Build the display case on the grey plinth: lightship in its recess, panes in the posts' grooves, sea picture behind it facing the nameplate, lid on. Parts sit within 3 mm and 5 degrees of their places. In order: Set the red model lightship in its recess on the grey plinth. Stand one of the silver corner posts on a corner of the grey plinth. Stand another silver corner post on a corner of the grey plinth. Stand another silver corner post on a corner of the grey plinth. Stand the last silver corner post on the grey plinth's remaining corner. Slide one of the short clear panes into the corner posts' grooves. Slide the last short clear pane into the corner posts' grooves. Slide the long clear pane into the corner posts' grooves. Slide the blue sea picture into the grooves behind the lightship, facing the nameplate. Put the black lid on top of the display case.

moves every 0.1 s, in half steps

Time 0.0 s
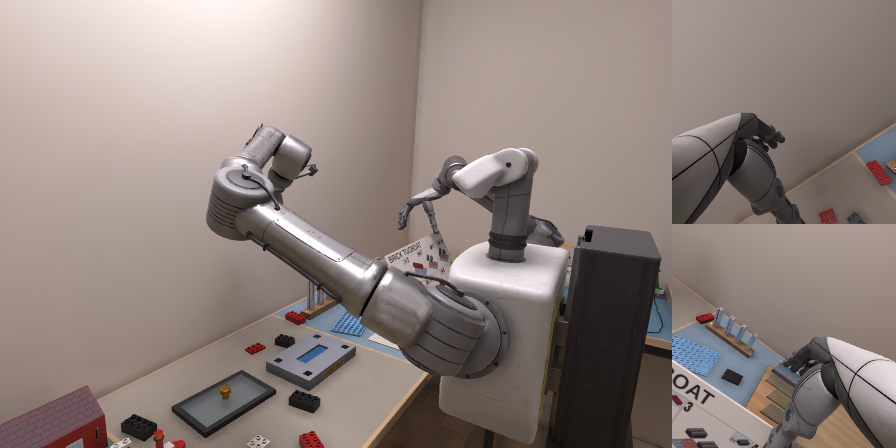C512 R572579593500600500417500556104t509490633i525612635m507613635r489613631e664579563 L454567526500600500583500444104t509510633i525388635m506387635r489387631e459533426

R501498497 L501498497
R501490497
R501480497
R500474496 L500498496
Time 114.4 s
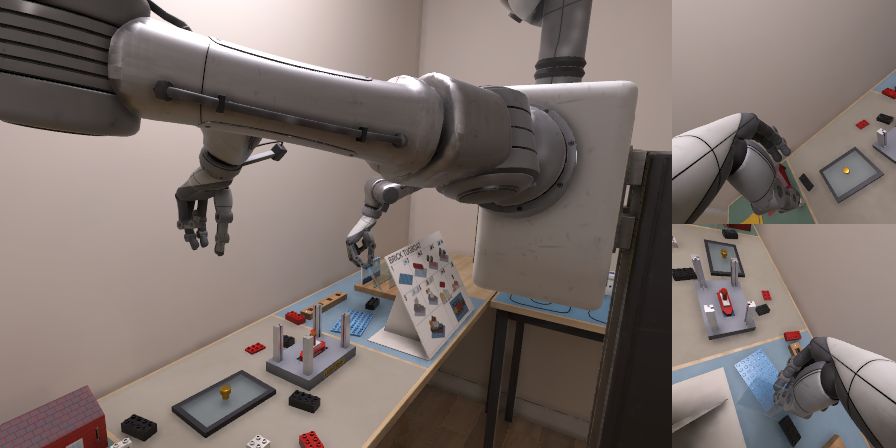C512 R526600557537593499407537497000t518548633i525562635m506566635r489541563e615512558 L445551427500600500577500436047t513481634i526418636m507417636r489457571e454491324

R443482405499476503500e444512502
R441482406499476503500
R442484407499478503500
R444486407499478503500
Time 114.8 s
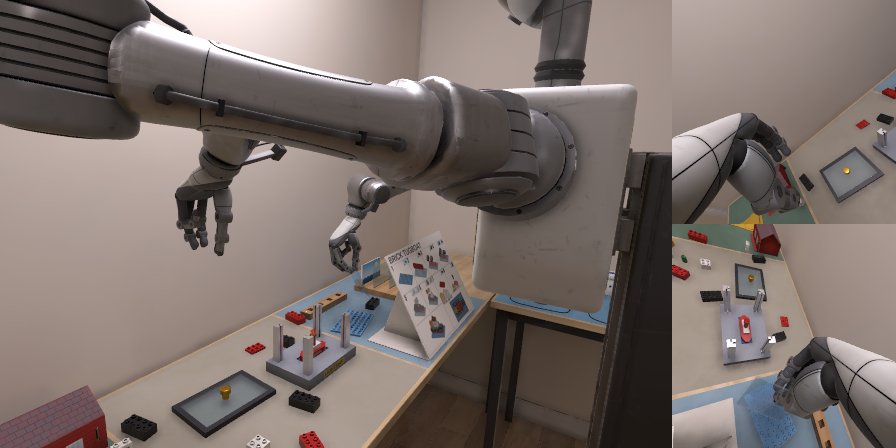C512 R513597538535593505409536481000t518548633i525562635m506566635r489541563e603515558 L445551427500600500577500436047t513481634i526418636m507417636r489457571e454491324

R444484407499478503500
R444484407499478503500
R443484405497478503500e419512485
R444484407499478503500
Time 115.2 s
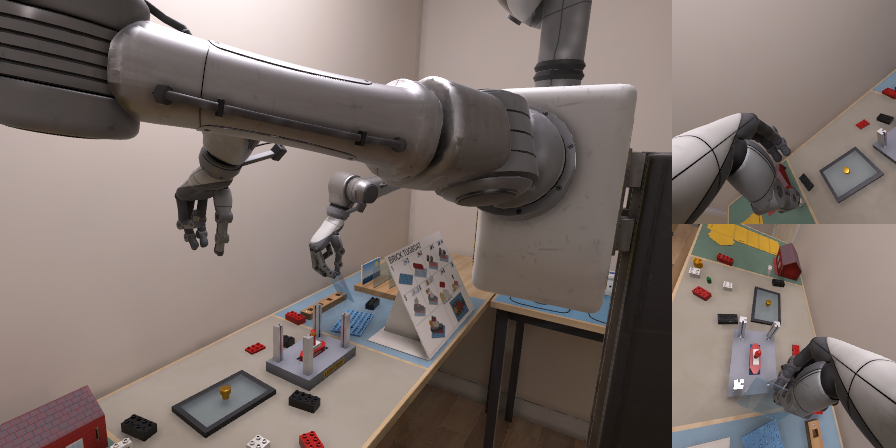C512 R500593518533594510413534465000t518548633i525562635m506566635r489541563e587519556 L445551427500600500577500436047t513481634i526418636m507417636r489457571e454491324

R444484407499478503500
R444484407499476503500
R445484408500476504500
R445484408500478504500
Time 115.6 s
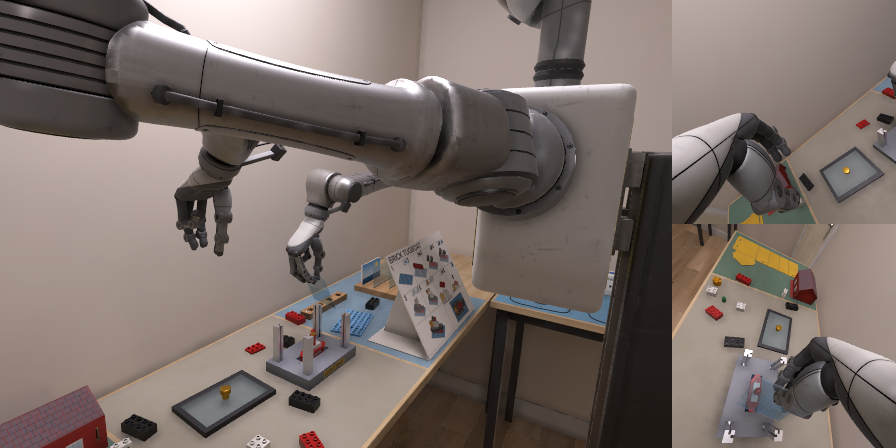C512 R487590498529595516419532450000t518548633i525562635m506566635r489541563e569521550 L445551427500600500577500436047t513481634i526418636m507417636r489457571e454491324

R445484408499478503500
R445486408499478503500
R450496415500478504500e420504447
R457510427500478504500e433506451
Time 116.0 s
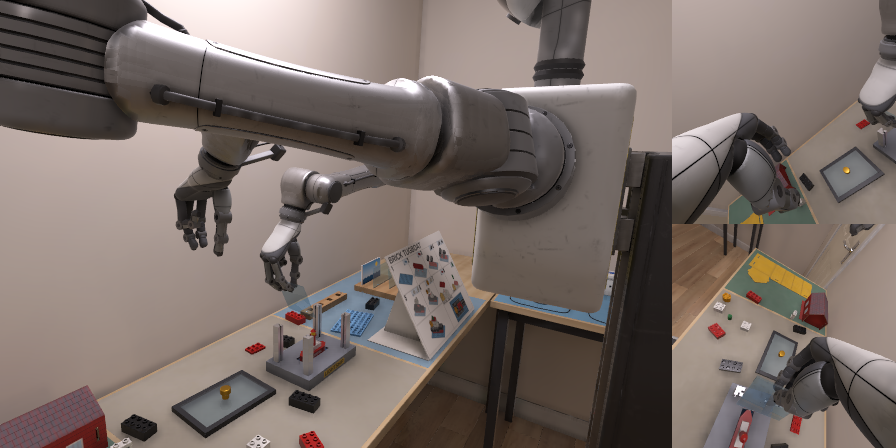C512 R474589479524595520428531438000t518548633i525562635m506566635r489541563e551522540 L444551426500600500577500436047t513481634i526418636m507417636r489457571e454491324

R476524454499484503500e458518464
R492532482499490503500
R501522497
hold
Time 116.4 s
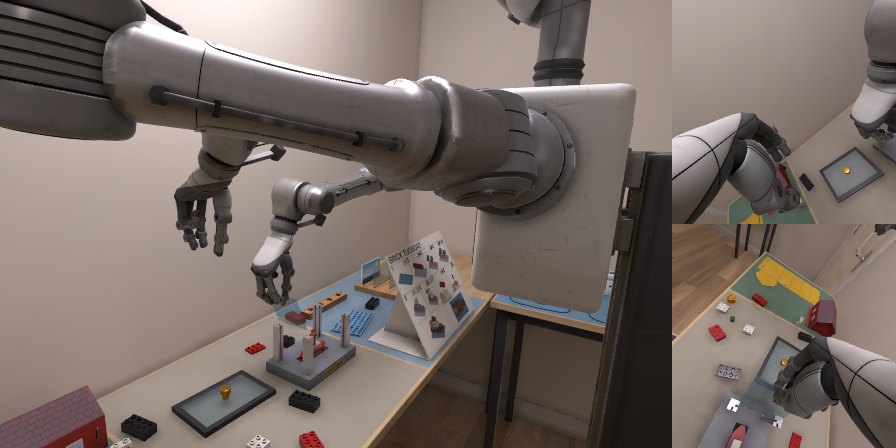C512 R471595475522595521432531433000t518548633i525562635m506566635r489541563e545526535 L445551427500600500577500436047t513481634i526418636m507417636r489457571e454491324

hold
hold
hold
R504498500
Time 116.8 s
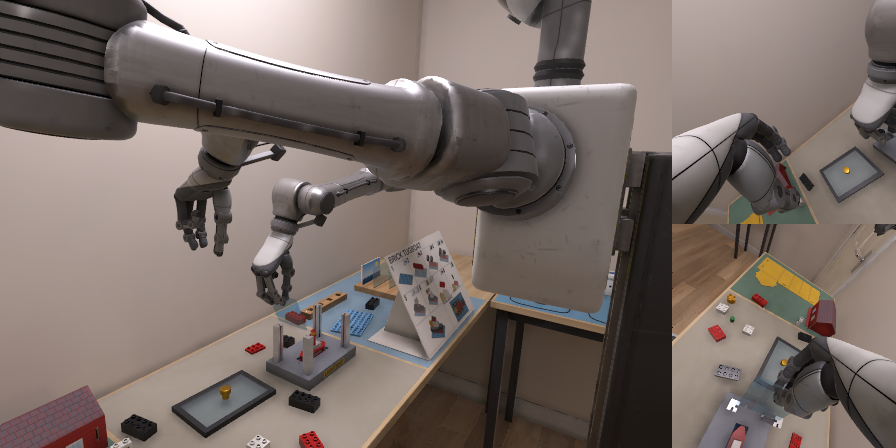C512 R471594475522595521432530433000t518548633i525562635m506566635r489541563e545526535 L444551426500600500577500436047t513481634i526418636m507417636r489457571e454491323

R505502502
R504508505499500503500
R504512505
R503510503
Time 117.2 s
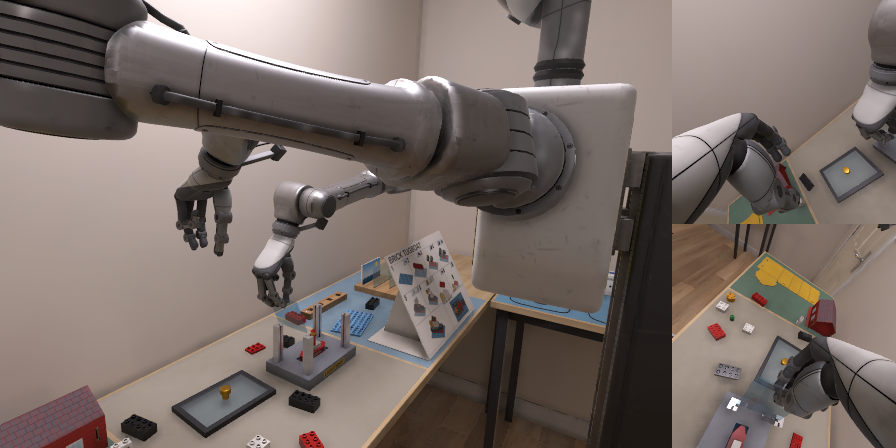C512 R472597476521596521432529433000t518548633i525562635m506566635r489541563e546527536 L445551427500600500577500436047t513481634i526418636m507417636r489457571e454491324

R504504500
R505502502
R507502506498500501500
R509500511493500505500
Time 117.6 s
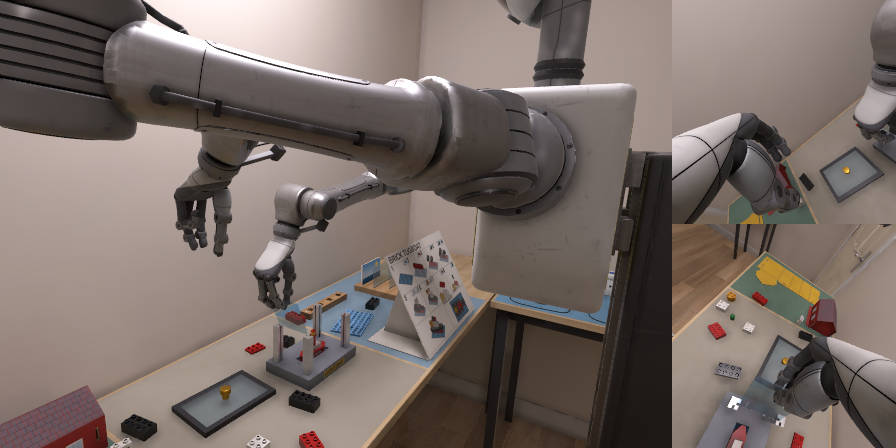C512 R472598476520596520432528432000t518548633i525562635m506566635r489541563e547528536 L444551426500600500577500436047t513481634i526418636m507417636r489457571e454491324

R513498516485500511500
R519498522475500517500
R523498527471500519500
R523500527471500519500
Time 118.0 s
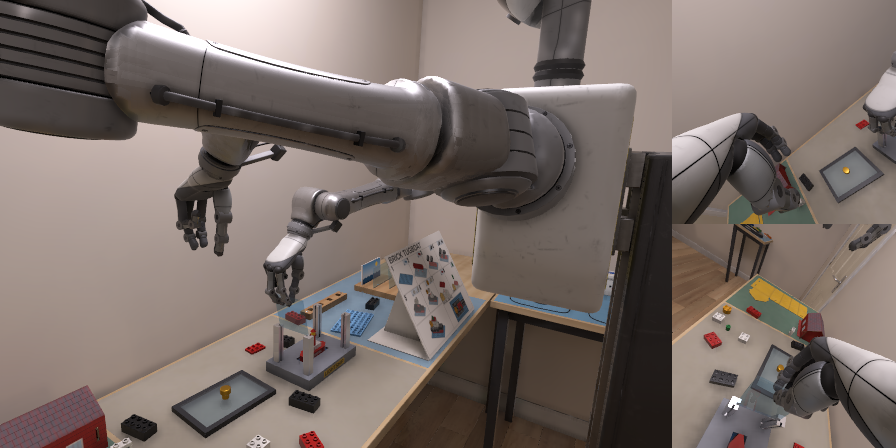C512 R475597480508600502430507429000t518548633i525562635m506566635r489541563e560533543 L445551427500600500577500436047t513481634i526418636m507417636r489457571e454491324

R519502522475500517500
R514504518480500515500
R509504511489500509500
R506502504495500502500
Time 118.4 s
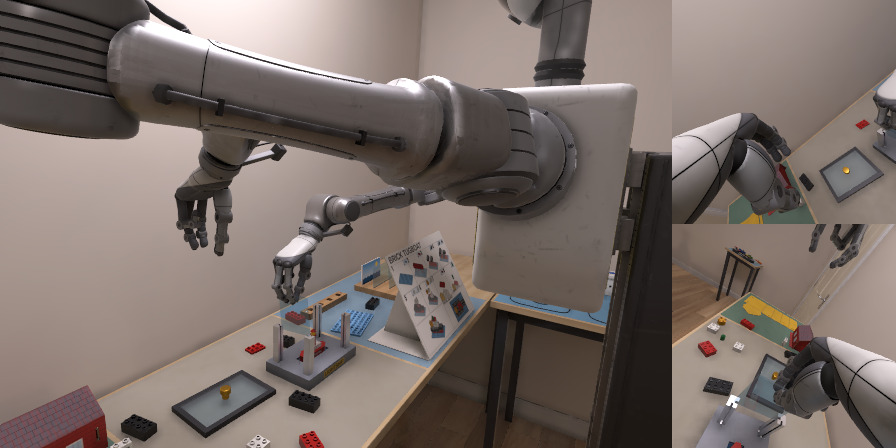C512 R477598483499600490430492429000t518548633i525562635m506566635r489541563e571537547 L445551427500600500577500436047t513481634i526418636m507417636r489457571e454491323

hold
R502500499
hold
R504492498
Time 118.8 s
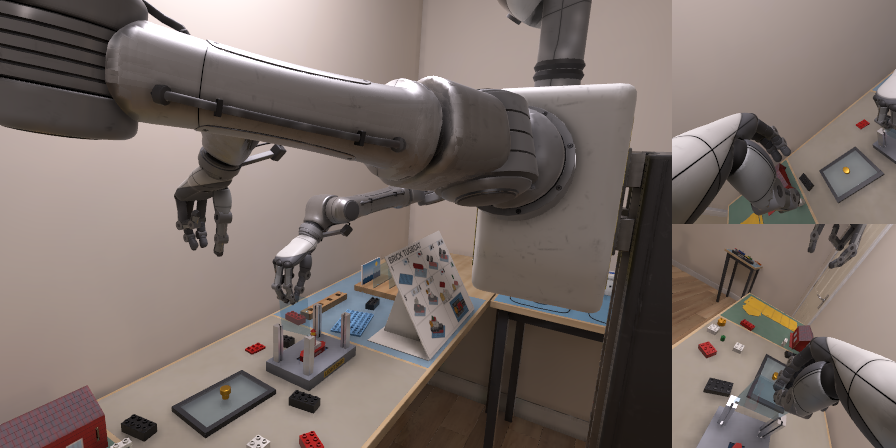C512 R477598483499599490430492429000t518548633i525562635m506566635r489541563e571537547 L445551427500600500577500436047t513481634i526418636m507417636r489457571e454491324

R504478498
R502470499
R502470499
R504478500
